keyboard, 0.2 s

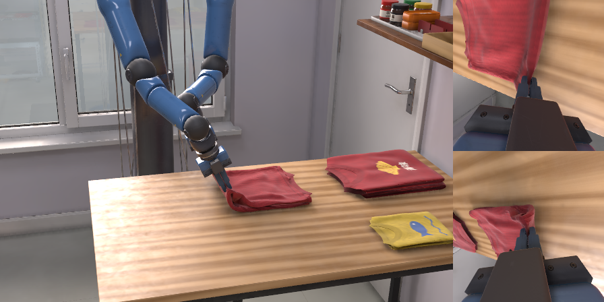R 6 860 1751, 40 91 12, -88 41 -24, 7. L -43 859 1929, 36 93 1, -91 36 -23, 7. Base. Camera 944, 0 39 92, 100 -1 0

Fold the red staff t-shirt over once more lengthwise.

R> d9 r15 w2 i1 l2 x2 L> d9 r14 w2 e1 l2 x2
